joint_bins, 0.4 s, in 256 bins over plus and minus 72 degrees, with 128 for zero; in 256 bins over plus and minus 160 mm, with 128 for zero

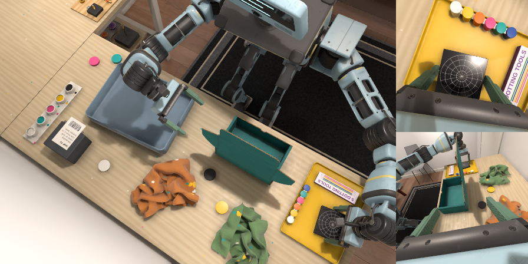R joints 113 19 -35 79 -78 90 -36, 586 -38 230, -5 84 -54, 100 7 2, 110. L joints 117 57 -64 48 -85 100 -89, 598 532 19, 6 -34 -94, -99 -15 0, 103. Torso joints 253. Base. Camera 889 240 1124, -28 -24 -93, -54 84 -5

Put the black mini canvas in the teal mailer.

128 128 128 128 128 128 128 255 130 128 128 128 128 130 129 222 128 128 128 128
